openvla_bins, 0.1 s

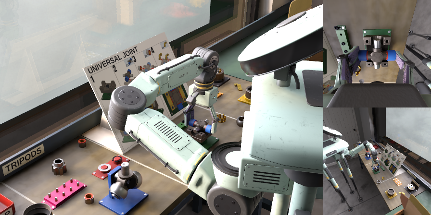R 137 61 1534, 0 88 48, 79 30 -53, 88. Base. Camera 876, 0 -87 -49

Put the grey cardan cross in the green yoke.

128 129 129 128 128 129 208 128 128 128
